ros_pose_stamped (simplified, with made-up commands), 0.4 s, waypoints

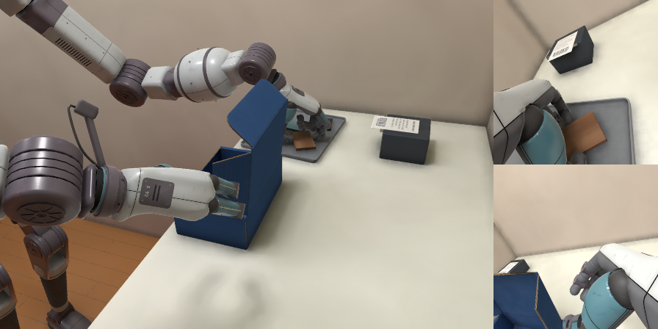R 847 38 985, -16 75 -64, 98 22 1, 34, tips 22 30 153, 30 85 155, 6 85 154. L 759 552 810, 1 0 -100, -79 -61 -1, 31, tips 24 -23 136, 24 -93 137, 9 -55 82. Base. Camera 1195 -365 1370, -48 70 -53, 84 54 -5
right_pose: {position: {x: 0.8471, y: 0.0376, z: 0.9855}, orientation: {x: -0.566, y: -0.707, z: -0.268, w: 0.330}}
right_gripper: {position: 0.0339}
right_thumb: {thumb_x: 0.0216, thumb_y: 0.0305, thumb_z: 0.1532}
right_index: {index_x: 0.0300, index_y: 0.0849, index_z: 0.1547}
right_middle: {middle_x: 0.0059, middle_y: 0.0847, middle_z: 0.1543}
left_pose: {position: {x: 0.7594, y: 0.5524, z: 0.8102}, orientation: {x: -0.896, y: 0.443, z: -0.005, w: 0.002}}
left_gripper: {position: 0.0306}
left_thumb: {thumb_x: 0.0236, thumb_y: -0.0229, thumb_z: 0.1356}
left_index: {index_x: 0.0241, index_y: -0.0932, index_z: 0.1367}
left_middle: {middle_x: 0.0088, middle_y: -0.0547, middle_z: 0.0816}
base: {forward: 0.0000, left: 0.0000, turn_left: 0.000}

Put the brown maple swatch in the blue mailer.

right_pose: {position: {x: 0.8469, y: 0.0373, z: 0.9853}, orientation: {x: -0.566, y: -0.707, z: -0.268, w: 0.330}}
right_gripper: {position: 0.0337}
right_thumb: {thumb_x: 0.0217, thumb_y: 0.0304, thumb_z: 0.1532}
right_index: {index_x: 0.0300, index_y: 0.0853, index_z: 0.1544}
left_pose: {position: {x: 0.7591, y: 0.5519, z: 0.8283}, orientation: {x: -0.896, y: 0.443, z: -0.005, w: 0.002}}
left_gripper: {position: 0.0155}
left_thumb: {thumb_x: 0.0236, thumb_y: -0.0257, thumb_z: 0.1358}
left_index: {index_x: 0.0249, index_y: -0.0900, index_z: 0.1353}
left_middle: {middle_x: 0.0088, middle_y: -0.0556, middle_z: 0.0806}
base: {forward: -0.0002, left: 0.0001, turn_left: 0.000}
